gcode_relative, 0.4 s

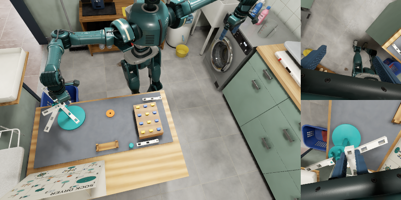R 198 -661 294, -8 -4 -100, 100 2 -8, 20. L 415 302 462, 0 0 -100, 0 -100 0, 110. Base. Camera 760 -591 1070, -35 34 -87, 59 80 7

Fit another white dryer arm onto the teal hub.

T1 G91 G1 X-54.5 Y-75.0 Z-20.3 A2.5 B-2.4 C-10.7 S0.0
